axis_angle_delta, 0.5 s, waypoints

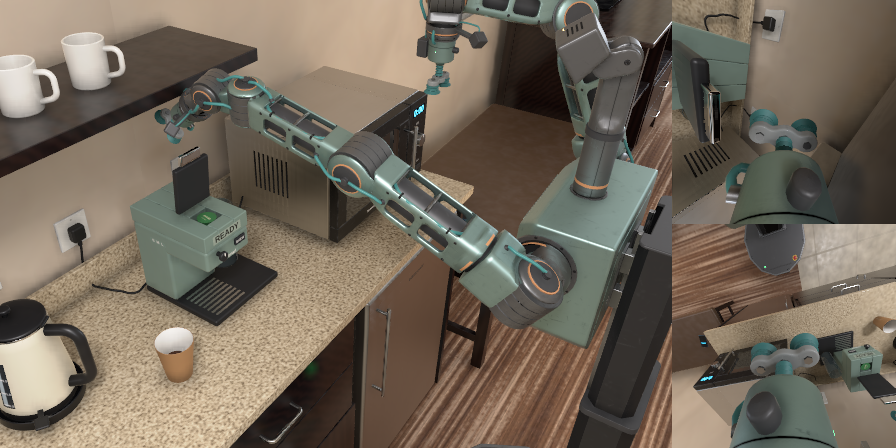R 387 -15 553, 0 0 -100, 0 100 0, 40. L 867 288 452, 78 -1 -62, 62 0 78, 40. Camera -137 1138 1073, 46 -69 -57, -83 -56 1

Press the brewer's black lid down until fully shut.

right position: 0.1 0.0 0.0; rotation: 0.04 0.93 -0.37 0.1
left position: -0.1 -0.1 -0.4; rotation: 0.31 0.95 0.00 0.3
